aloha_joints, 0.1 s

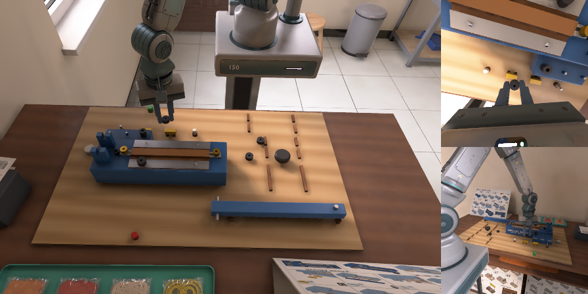R joints 29 32 -9 118 9 31 -63, 414 -263 81, 0 0 -100, 31 -95 0, 21. Torso joints 531. Base. Camera 978 -125 646, -63 2 -77, 0 100 3
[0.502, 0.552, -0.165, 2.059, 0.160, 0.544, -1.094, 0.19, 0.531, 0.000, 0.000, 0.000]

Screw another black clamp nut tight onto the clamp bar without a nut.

[0.578, 0.562, -0.059, 1.983, 0.048, 0.598, -1.382, 0.10, 0.531, 0.000, 0.000, 0.000]
